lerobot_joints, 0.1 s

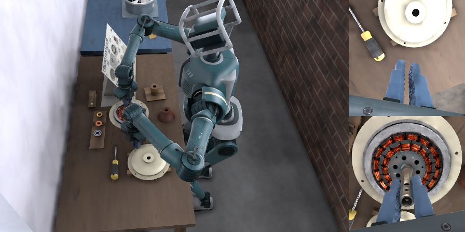R joints 103 9 -104 92 -77 77 -58, 419 33 160, -1 1 -100, -66 -75 -1, 16. L joints 137 80 -124 127 -76 95 -77, 332 333 234, 0 0 -100, -85 53 0, 8. Torso joints 350. Base. Camera 158 1118 1371, 1 -64 -76, -100 -6 3
{"right_j1.pos": 102.9, "right_j2.pos": 8.7, "right_j3.pos": -104.2, "right_j4.pos": 92.3, "right_j5.pos": -76.9, "right_j6.pos": 76.9, "right_j7.pos": -58.4, "right_grip.pos": 15, "left_j1.pos": 136.7, "left_j2.pos": 79.6, "left_j3.pos": -123.7, "left_j4.pos": 126.6, "left_j5.pos": -76.4, "left_j6.pos": 95.3, "left_j7.pos": -76.7, "left_grip.pos": 7, "t1.pos": 349.6, "forward.pos": 0.0, "left.pos": 0.0, "turn_left.pos": 0.0}

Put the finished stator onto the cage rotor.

{"right_j1.pos": 102.7, "right_j2.pos": 8.7, "right_j3.pos": -104.2, "right_j4.pos": 92.1, "right_j5.pos": -77.0, "right_j6.pos": 76.9, "right_j7.pos": -58.5, "right_grip.pos": 33, "left_j1.pos": 136.6, "left_j2.pos": 79.6, "left_j3.pos": -123.8, "left_j4.pos": 126.6, "left_j5.pos": -76.5, "left_j6.pos": 95.2, "left_j7.pos": -76.7, "left_grip.pos": 8, "t1.pos": 350.0, "forward.pos": -0.1, "left.pos": -0.1, "turn_left.pos": 0.0}
